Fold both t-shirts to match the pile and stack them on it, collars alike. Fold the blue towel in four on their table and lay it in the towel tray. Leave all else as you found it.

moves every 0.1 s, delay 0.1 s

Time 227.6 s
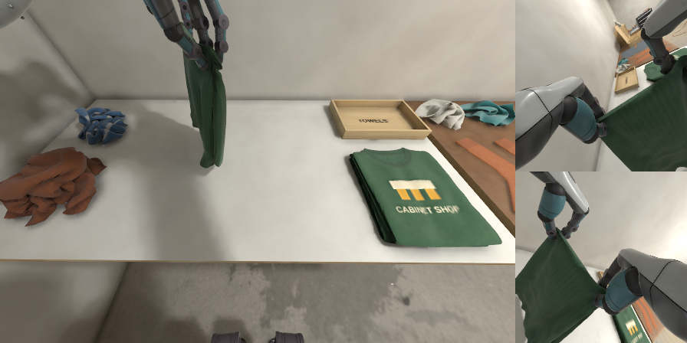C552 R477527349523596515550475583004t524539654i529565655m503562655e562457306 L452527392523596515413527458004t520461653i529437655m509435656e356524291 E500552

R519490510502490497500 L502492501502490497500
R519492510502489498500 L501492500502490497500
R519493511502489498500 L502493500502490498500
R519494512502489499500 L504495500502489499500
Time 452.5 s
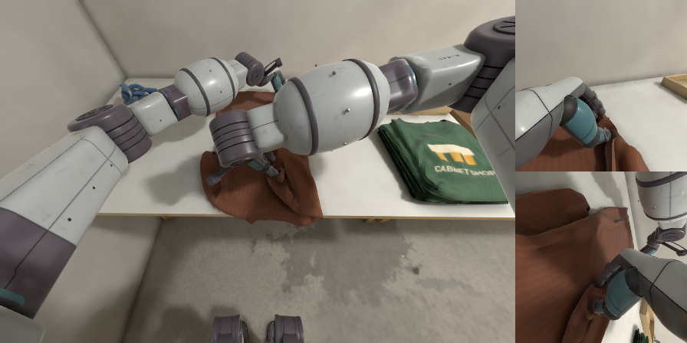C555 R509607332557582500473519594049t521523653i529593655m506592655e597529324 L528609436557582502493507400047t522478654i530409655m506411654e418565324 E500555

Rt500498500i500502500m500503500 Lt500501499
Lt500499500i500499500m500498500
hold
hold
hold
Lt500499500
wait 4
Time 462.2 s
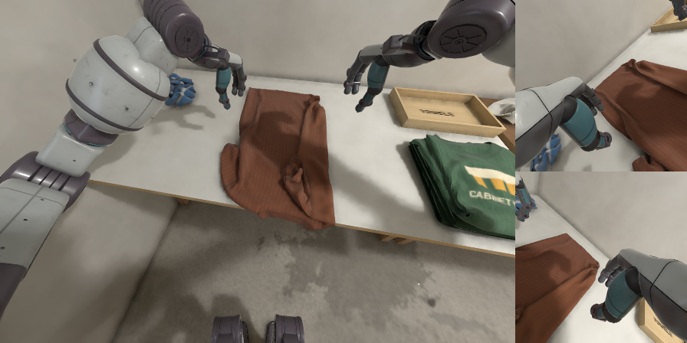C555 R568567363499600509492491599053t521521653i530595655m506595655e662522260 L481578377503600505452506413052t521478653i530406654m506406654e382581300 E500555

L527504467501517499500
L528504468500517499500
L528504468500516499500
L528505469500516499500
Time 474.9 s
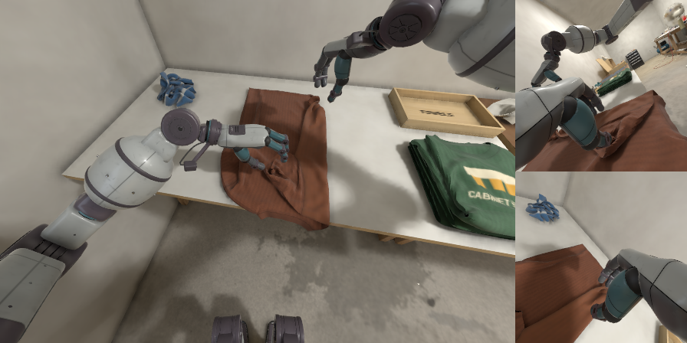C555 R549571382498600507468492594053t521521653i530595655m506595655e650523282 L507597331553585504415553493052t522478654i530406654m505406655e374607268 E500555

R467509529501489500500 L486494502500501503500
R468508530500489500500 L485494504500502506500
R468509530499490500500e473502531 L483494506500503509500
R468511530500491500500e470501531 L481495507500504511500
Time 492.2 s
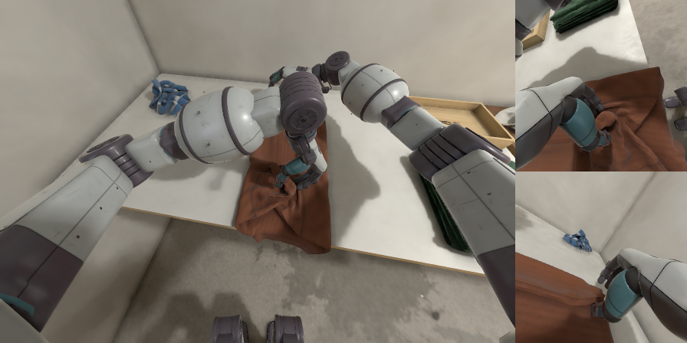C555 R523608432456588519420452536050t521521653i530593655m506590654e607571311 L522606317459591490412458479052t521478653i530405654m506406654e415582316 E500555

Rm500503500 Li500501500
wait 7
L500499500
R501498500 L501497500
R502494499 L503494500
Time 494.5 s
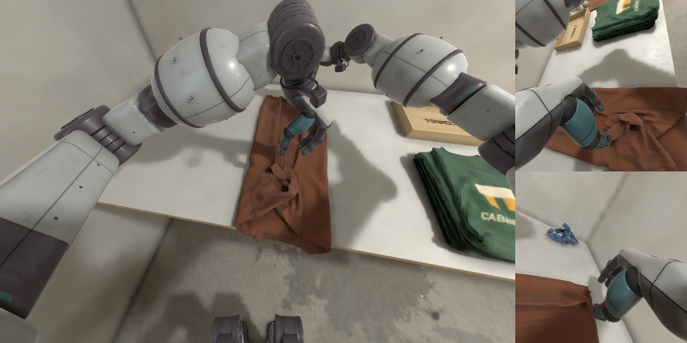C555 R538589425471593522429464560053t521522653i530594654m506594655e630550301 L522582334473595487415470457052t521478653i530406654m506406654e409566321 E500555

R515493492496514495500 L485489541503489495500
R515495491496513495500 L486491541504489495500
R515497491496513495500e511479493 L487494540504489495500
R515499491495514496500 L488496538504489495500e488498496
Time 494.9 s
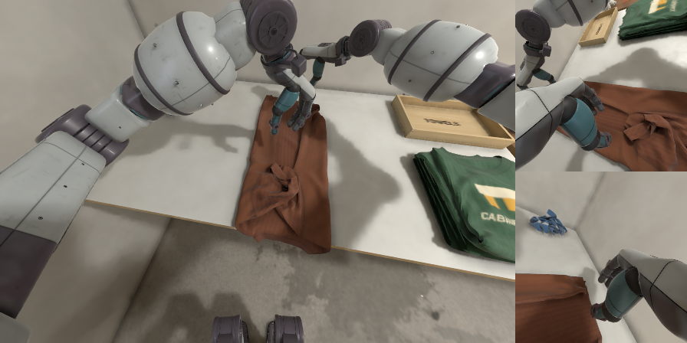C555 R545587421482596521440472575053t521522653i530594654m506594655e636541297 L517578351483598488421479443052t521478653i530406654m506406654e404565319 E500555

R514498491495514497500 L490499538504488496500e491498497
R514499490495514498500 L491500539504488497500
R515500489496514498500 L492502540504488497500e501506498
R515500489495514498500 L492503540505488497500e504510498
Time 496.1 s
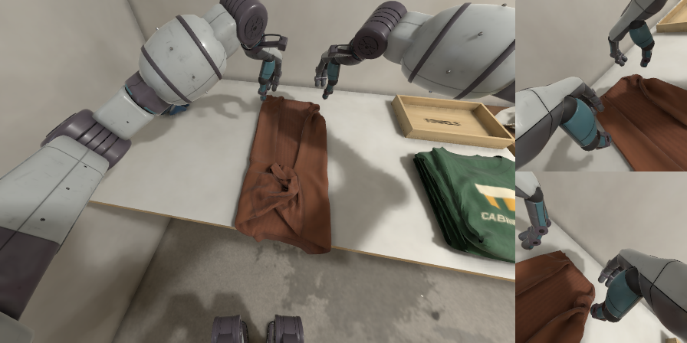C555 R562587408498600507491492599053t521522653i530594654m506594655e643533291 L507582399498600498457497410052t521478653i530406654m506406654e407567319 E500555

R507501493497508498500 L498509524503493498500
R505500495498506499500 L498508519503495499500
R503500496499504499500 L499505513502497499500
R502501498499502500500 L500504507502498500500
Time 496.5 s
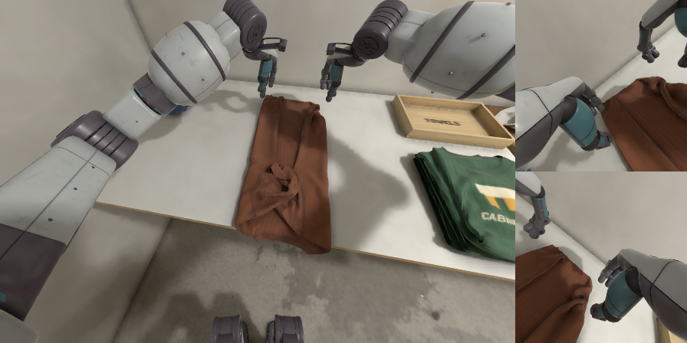C555 R565587404500600503503497600053t521522653i530594654m506594655e643533290 L506587411501600501467502406052t521478653i530406654m506406654e410569320 E500555

R501501499499501500500 L500502503501499500500
hold
hold
R499500500
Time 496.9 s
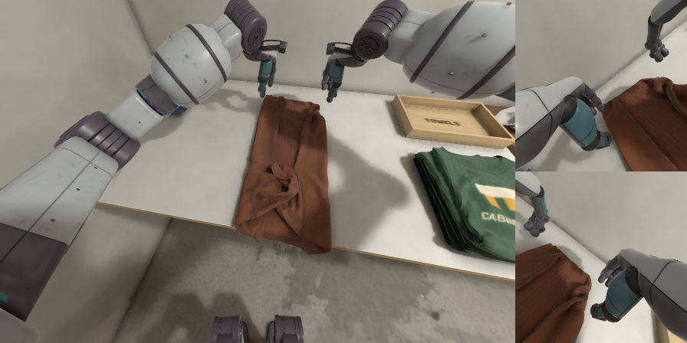C555 R565587404500600503505497600053t521522653i530594654m506594655e643533290 L506587412501600502468502405052t521478653i530406654m506406654e410569320 E500555

R495503502500501500500
R490507505500502500500
R485512508500503500500 L500500500
R482515510500503500500
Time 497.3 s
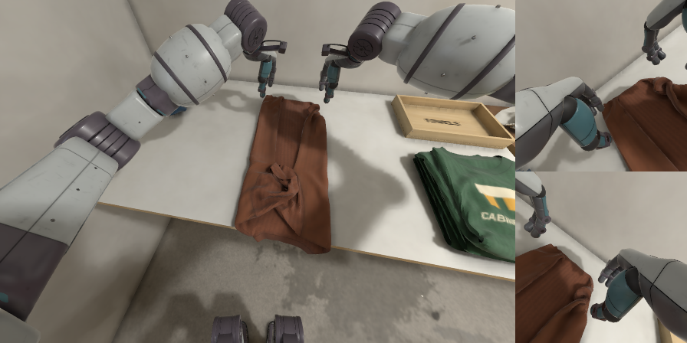C555 R562590406500600502507498600053t521522653i530594654m506594655e640534294 L506587412501600502468502405052t521478653i530406654m506406654e410569320 E500555

R480516511500503500500e483504517
R482514511500504499500
R484511509
R487510506501502500500
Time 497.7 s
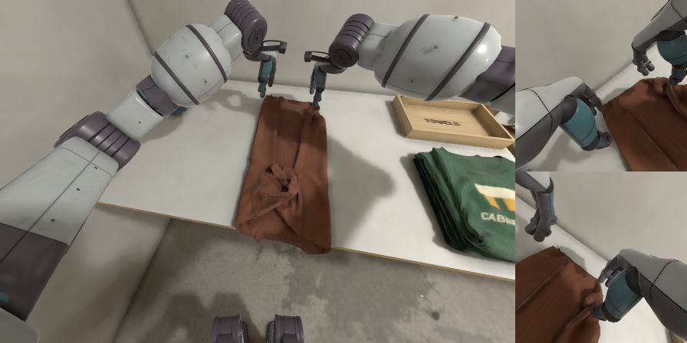C555 R555595409500600502512498599053t521522653i530594654m506594655e635536299 L506587412501600502468502405052t521478653i530406654m506406654e410569320 E500555

R493506504501502500500
hold
R500500500500500500500
hold
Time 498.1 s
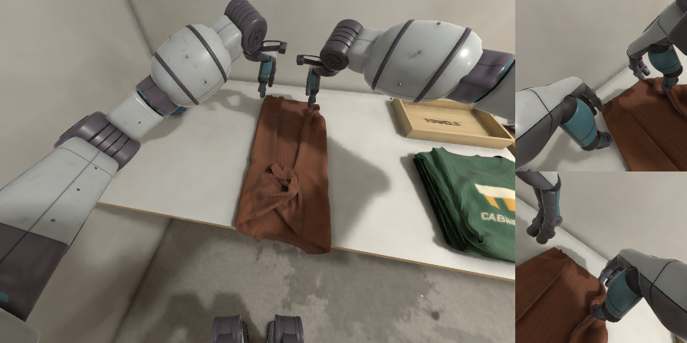C555 R553598411501600502513498599053t521522653i530594654m506594655e632537302 L506587412501600502468502405052t521478653i530406654m506406654e410569320 E500555

hold
R501505500
R501510500500501500500
R501515500500502500500
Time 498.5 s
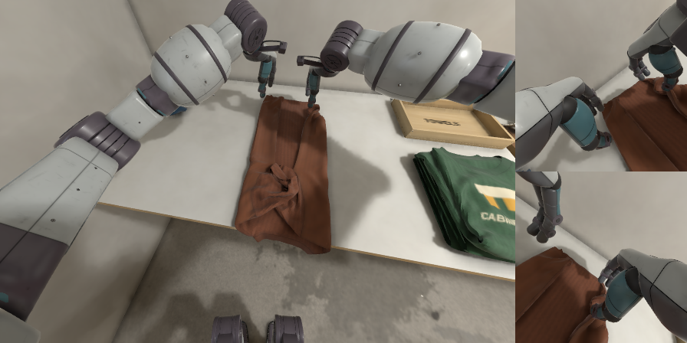C555 R553600411500600502514498599053t521522653i530594654m506594655e632538302 L506587412501600502468502405052t521478653i530406654m506406654e410569320 E500555

R501517500500502500500
R501520500500502500500e498506501
R501520500500503500500
R501516501
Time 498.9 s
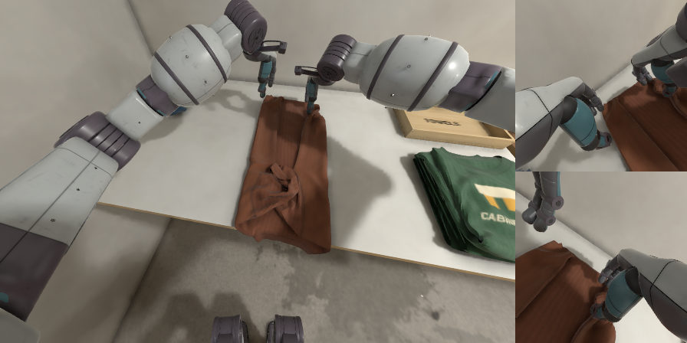C555 R553607411501600502517498599053t521522653i530594654m506594655e631541302 L506587412501600502468502405052t521478653i530406654m506406654e410569320 E500555

R501513500
R500507500500501500500
hold
hold
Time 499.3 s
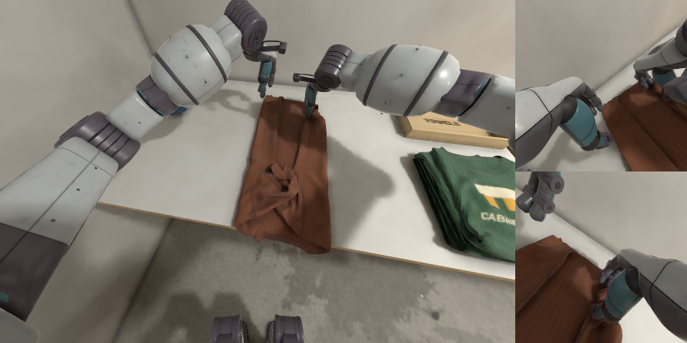C555 R553611411500600502519498598053t521522653i530594654m506594655e631543302 L506588412501600502468502405052t521478653i530406654m506406654e410569320 E500555

hold
Rt500504500i500498501m500497500
Rt500506500i500496500m500495500
Ri500495500m500495500
Rt500505500i500494500m500495500
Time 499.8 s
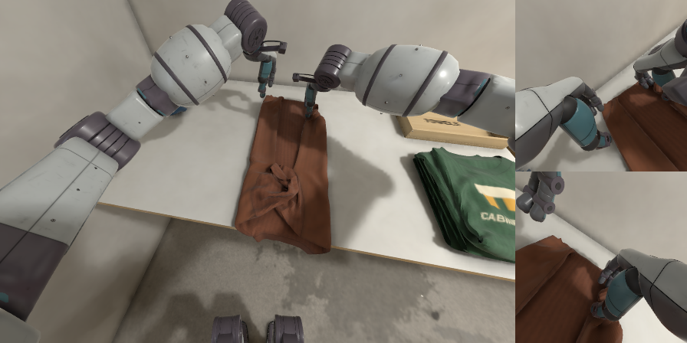C555 R553611411501600502519498598046t522526653i530591655m506591655e630543302 L506588412501600502468502405052t521478653i530406654m506406654e410569320 E500555

Rt500504500m500495500
Rt500504500i500495500m500495500
Rt500504500i500495500m500495500
Rt500505500i500495500m500495500
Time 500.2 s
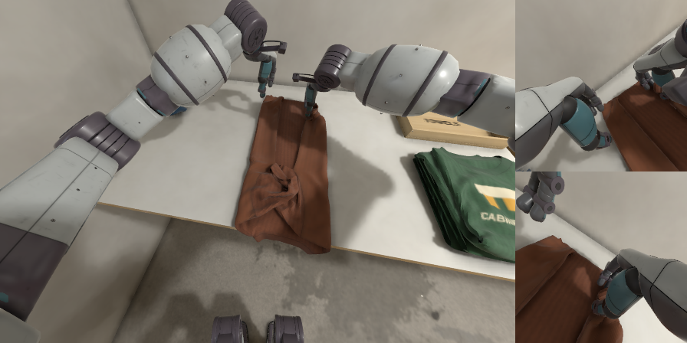C555 R553611411501600502519498598035t522530653i530585655m506585655e630543302 L506588412501600502468502405052t521478653i530406654m506406654e410569320 E500555

Rt500505500i500495500m500495500
Rt500505500i500495500m500495500
Rt499505500i500495500m500495500
Rt499505500i500495500m500495500
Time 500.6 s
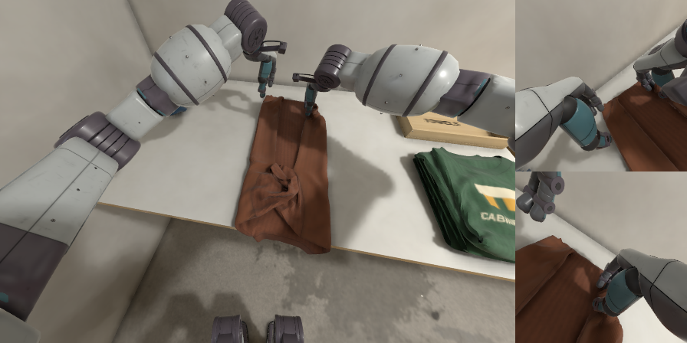C555 R553611411501600502519498598022t522536654i530578655m506578655e630543302 L506588412501600502468502405052t521478653i530406654m506406654e410569320 E500555

Rt500505500i500494500m500495500
Rt500506500i500494500m500495500
Rt500506500i500494500m500495500
Rt500506500i500494500m500494500
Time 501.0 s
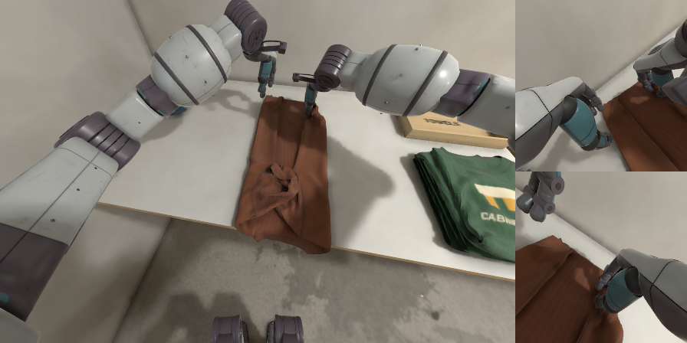C555 R553611411501600502519498598009t521543654i530571655m506572655e630543302 L506588412501600502468502405052t521478653i530406654m506406654e410569320 E500555

Rt500506500i500494500m500494500
Rt500506500i500494500m500494500
Rt500506499i500493499m500494499
Rt500508499m500493499
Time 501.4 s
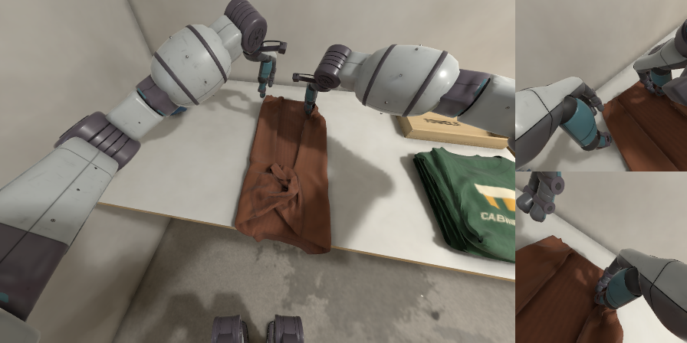C555 R553611411501600502519498598000t521546655i530566656m506566656e630543302 L506588412501600502468502405052t521478653i530406654m506406654e410569320 E500555

Rt500510497i500493498m500496498
Rt502524492i499485494m500492496
Rt504536484i498476489m501488493
Rt505540482i498474488m501486493
hold
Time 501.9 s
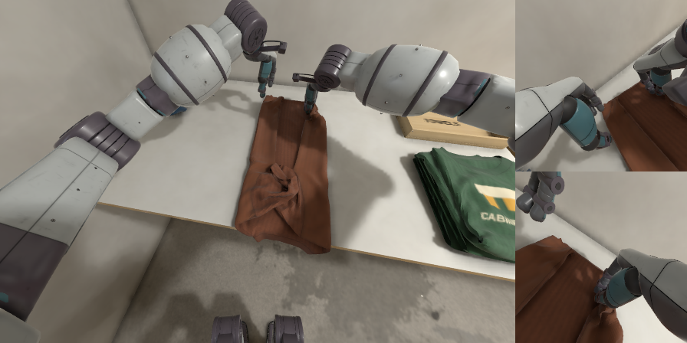C555 R553611411501600502519498598000t520551653i530558653m505565655e630543302 L506588412501600502468502405052t521478653i530406654m506406654e410569320 E500555

hold
Rt506536483
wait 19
R500498501
R500496503499499500500
R500492506498498500500
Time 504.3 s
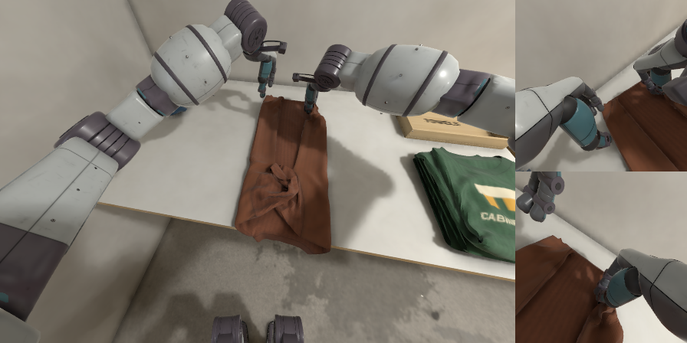C555 R553610411501600502519498598000t519551653i530559654m504565655e630543302 L506588412501600502468502405052t521478653i530406654m506406654e410569320 E500555

R500489509497498501500
R500488511496498501500
R501489512495498501500
R501492513495497501500e490493509
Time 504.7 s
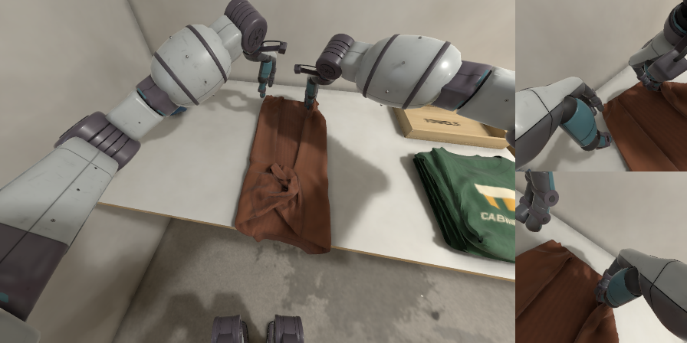C555 R553606415500600497516503599000t519551653i530559654m504565655e628541305 L506587412501600502468502405052t521478653i530406654m506406654e410569320 E500555

R500496513495497501500e489493510
R500499513495498500500
R499501514495498500500
R499501515495498501500
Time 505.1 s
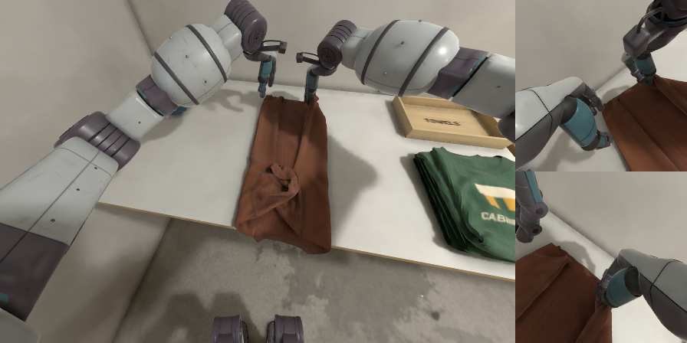C555 R554604420499599489512511599000t519551653i530559654m504565655e622538309 L506587412501600502468502405052t521478653i530406654m506406654e410569320 E500555

R500503514495498501500
R500504513495498501500
R500505512496498500500
R499505509497499500500
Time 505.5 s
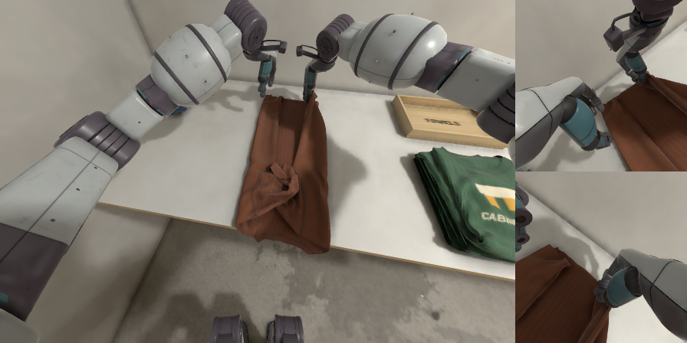C555 R553606425498598482509518598000t519551653i530559654m504565655e616539314 L506587412501600502468502405052t521478653i530406654m506406654e410569320 E500555

R499504506498499500500
hold
hold
hold
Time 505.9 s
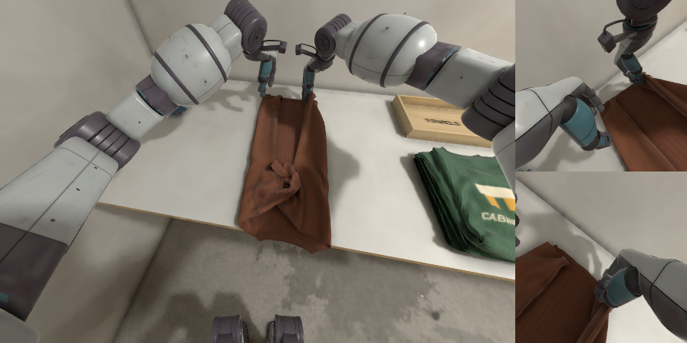C555 R553607427499598479508521597000t519551653i530559654m504565655e614540315 L506587412501600502468502405052t521478653i530406654m506406654e410569320 E500555

hold
hold
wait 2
R501501500t506532485i499483491m503490494
R502502500t504511495i500504500m502504498
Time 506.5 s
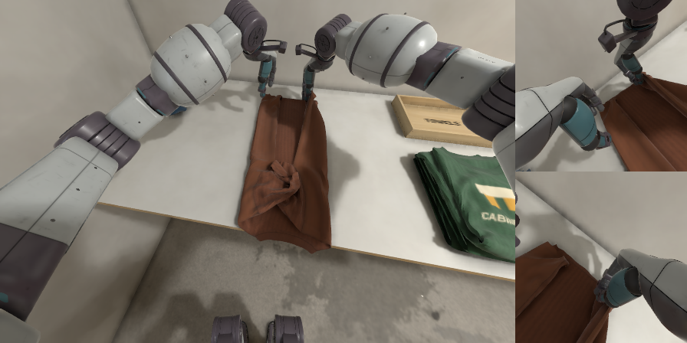C555 R553607427499598480508521598000t519551653i530559654m504565655e614540315 L506587412501600502468502405052t521478653i530406654m506406654e410569320 E500555

R503503500t502483500i500521502m501522501
R503503500t503472501i500531501m501527500
Rt503469501m501522499
Rt500481500i500517499m500511499
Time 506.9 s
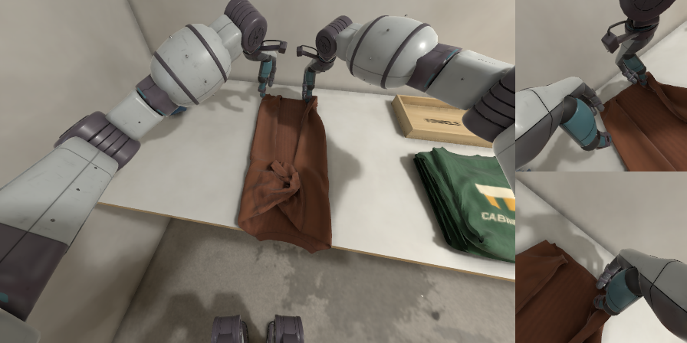C555 R554608427499598479508521598033t521533654i530583655m506588655e614540314 L506587412501600502468502405052t521478653i530406654m506406654e410569320 E500555

Rt500493499
Rt500499500
R500497501
R500492502
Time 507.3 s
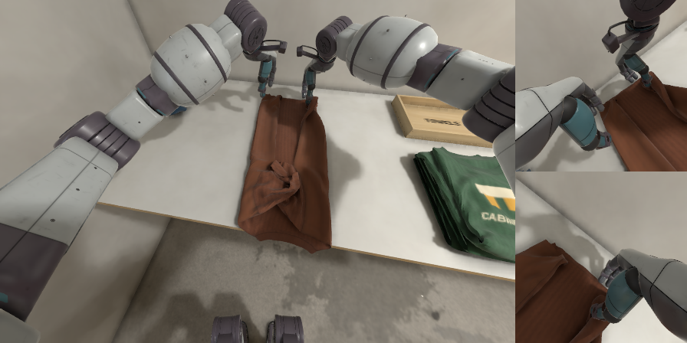C555 R554608427499598479508521598053t522522653i530594654m505594655e614540314 L506587412501600502468502405052t521478653i530406654m506406654e410569320 E500555

R501483503e498489503
R503478504
R504476503502500500500
R505480501503499500500
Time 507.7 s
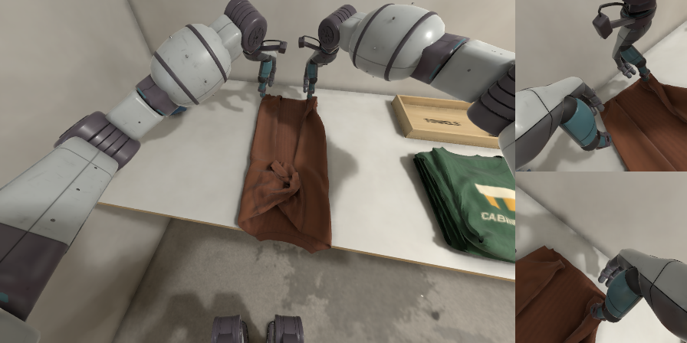C555 R555600428499598480508520598052t522522653i530594654m505594655e614536315 L506587412501600502468502405052t521478653i530406654m506406654e410569320 E500555

R508482499506497500500
R509485497508496500500
R512489496508496500500
R513491496508496500500
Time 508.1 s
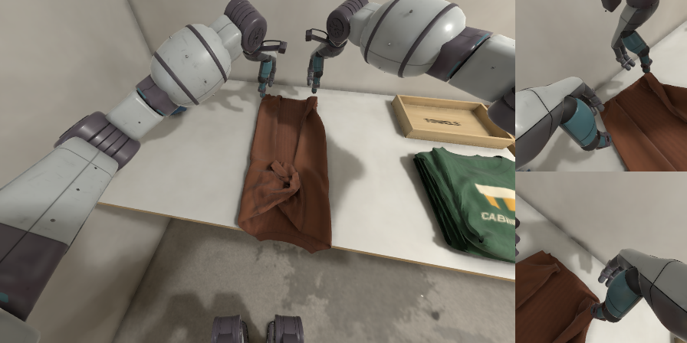C555 R558594428499599489504511599052t522522653i530594654m505594655e619535312 L506587412501600502468502405052t521478653i530406654m506406654e410569320 E500555

R515493496508497500500
R515495496508497500500e522498482
R513497496506497500500
R509498497504498500500
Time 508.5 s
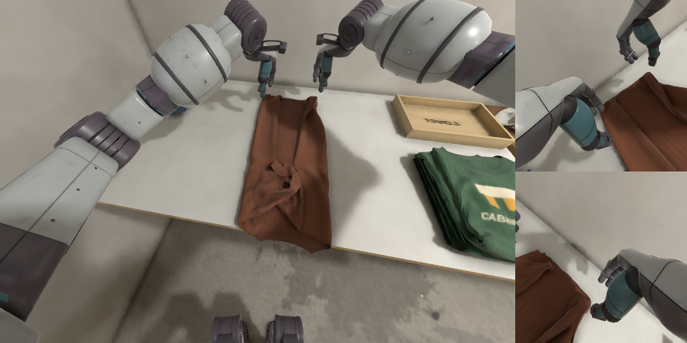C555 R565591427500600501498499600052t522522653i530594654m505594655e629535304 L506587412501600502468503405052t521478653i530406654m506406654e410569320 E500555

R504501498
hold
R500500501
hold
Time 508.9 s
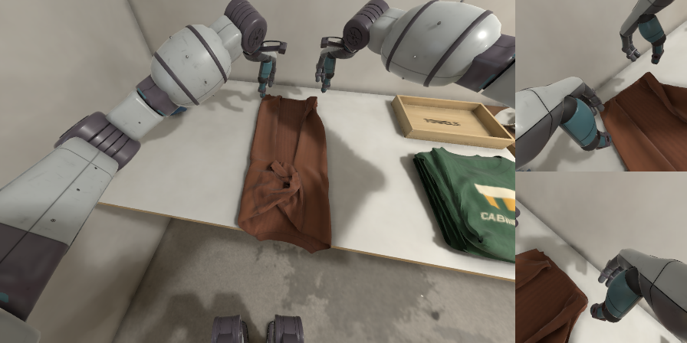C555 R566591426500600502498498600052t522522653i530594654m505594655e631535303 L506588412501600502468502405052t521478653i530406654m506406654e410569320 E500555

hold
hold
L501500503
R499501501 L502500506
R497501503 L504501512500501500500
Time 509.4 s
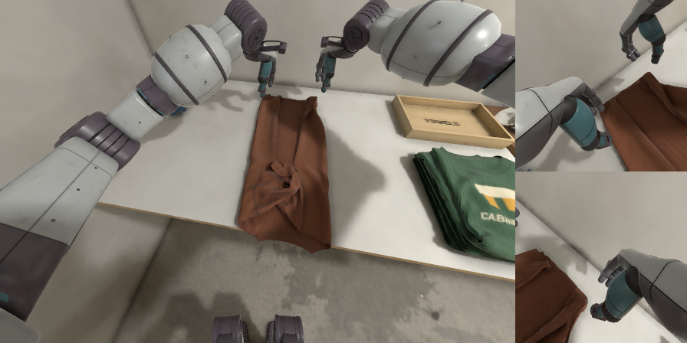C555 R566591427500600502498498600052t522522653i530594654m505594655e631535303 L506588413501600502468502405052t521478653i530406654m506406654e411569320 E500555

R496502504500499500500 L505502518500502500500
R495502504 L506503523500502500500
R495503504500499500500 L507505525501502500500
R495504504500499500500 L508506526501503500500
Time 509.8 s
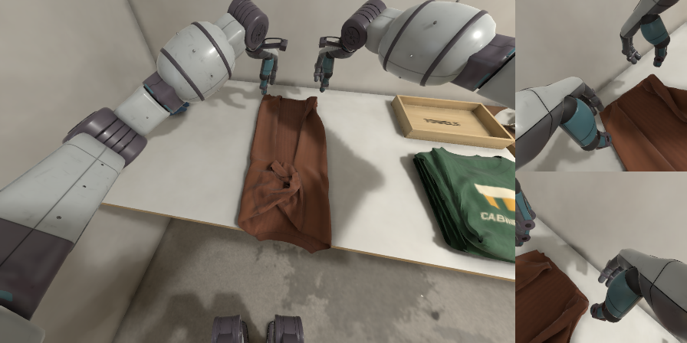C555 R564592428500600502497498600052t522522653i530594654m505594655e629536304 L508589421501600502466502406052t521478653i530406654m506406654e417567323 E500555

R495506504500499500500 L508509526501503500500e517493507
R494508504500498500500 L507511525501503500500
R494510504 L507513524501503500500
R494511504 L507515522501503500500
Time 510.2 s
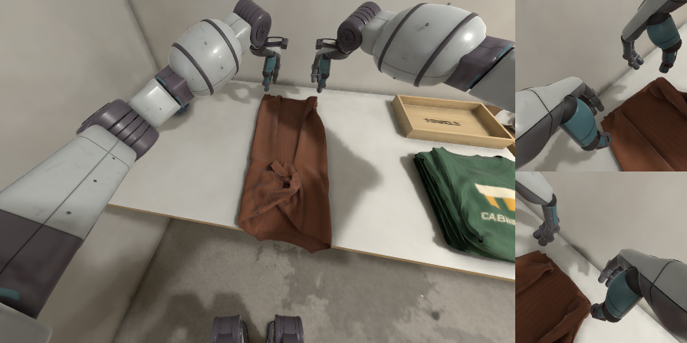C555 R562594430500600502494498600052t522522653i530594654m505594655e627537306 L511592431501600502462502408052t521478653i530406654m506406654e425564326 E500555

R495514503500499500500 L506518520501503500500
R495517503500498500500 L505523516501503500500
R495520502e496507502 L504525512501502499500
R495524501e496508502 L503527508
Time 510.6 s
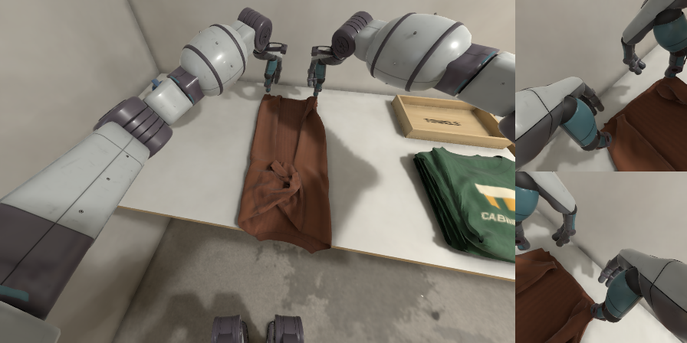C555 R560600431500600502492498600052t522522653i530594654m505594655e625540307 L514600439501600502458502409052t521478653i530406654m506406654e432565326 E500555

R496527500e497510501 L502526506
R498526500e498512499 L501524504
R499521501e497509501 L501521502
R500515501 L501514501
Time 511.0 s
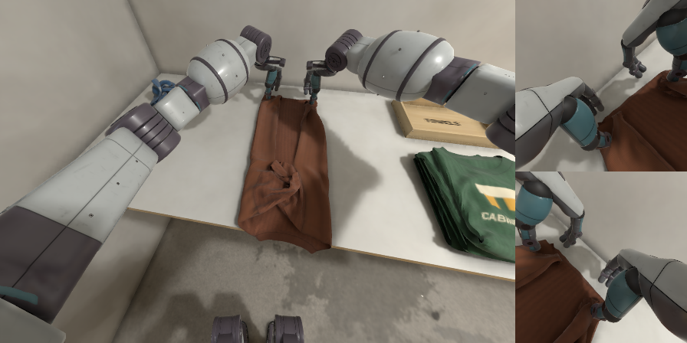C555 R558611431500600502492498600052t522522653i530594654m505594655e623544308 L514611441502600502457503410052t521478653i530406654m506406654e435569325 E500555

R499511499 L501509500
R500510499
R500509501501500500500 L500505501
R501509501 Lt501501500
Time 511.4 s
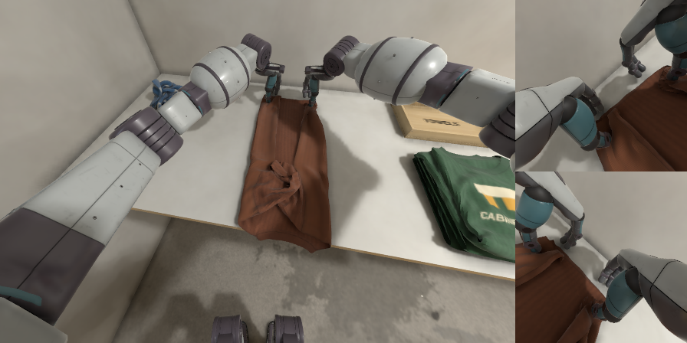C555 R558612432500600502492498600051t520523653i530594654m505594655e623545309 L515613442502600502457503410051t521478653i530406654m506406654e436570326 E500555

Rt502499501
Rt502499501 L500505501500501500500
R501509501498500500500
R500509502496500500500t502498501 L501504502500500500500
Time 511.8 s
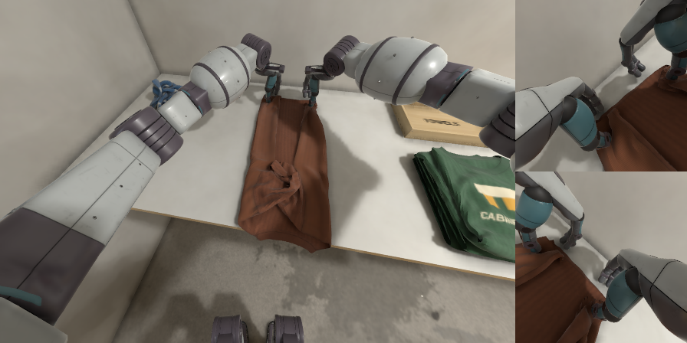C555 R558612432500600500492500600051t521523653i530594654m505594655e622545309 L515613441501600502456502410051t521477653i530406654m506406654e436570326 E500555

R500509502494500499500 Lt501502501
R500508502495500499500 L500504501
R500507501497500500500t502497500
R500507500499500500500
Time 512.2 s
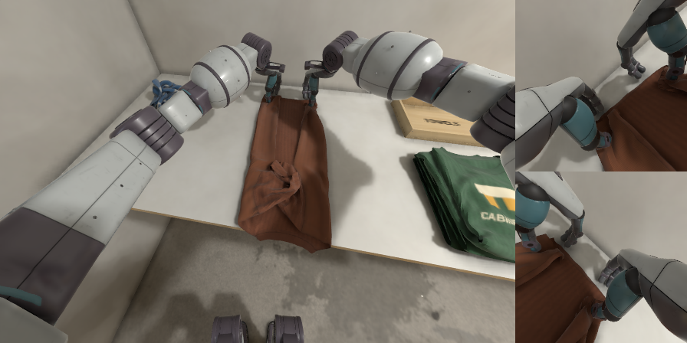C555 R558613432500600493492507599052t521522654i530594654m505594655e619544311 L515613441501600502457502410052t521478653i530406654m506406654e436570326 E500555

Lt502502500
R500506500
Rt502499500m500499500 Lt501500500i500501500m500501500
Rt501504500i500496500m500495500 Lt500496500i500504500m500504500
R500506499t500504500 L500504500i500505500m500505500
R500506498i500496500m500495500 L499504499t500496500i500505500m500505500
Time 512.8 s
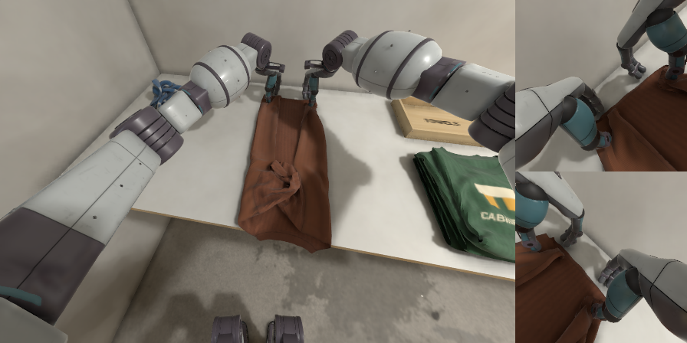C555 R558613432501600492492508599049t521523653i530592654m505592655e619544312 L515613441501600502457502410048t521477653i530408654m506408654e436570326 E500555

R501506498t501504500i500496500m500495500 L499505499t501495500i500505500m500505500
R501506498i500496500m500495500 L499505499i500505500m500505500
R501506498t501503500i500496500m500495500 L499504499t501496500i500505500m500505500
R500506497t501503500i500496500m500495500 L499504499t501496500i500505500m500505500
